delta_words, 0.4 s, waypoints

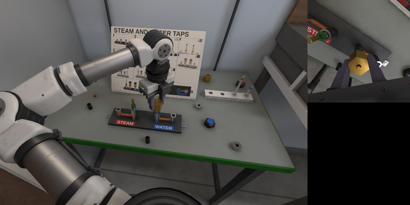R 11 405 386, 0 100 0, 79 0 62, 36. Base. Head 8 46. Camera 515, 0 72 70, 100 0 0

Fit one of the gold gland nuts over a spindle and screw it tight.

R down 10 close 10 B500500500
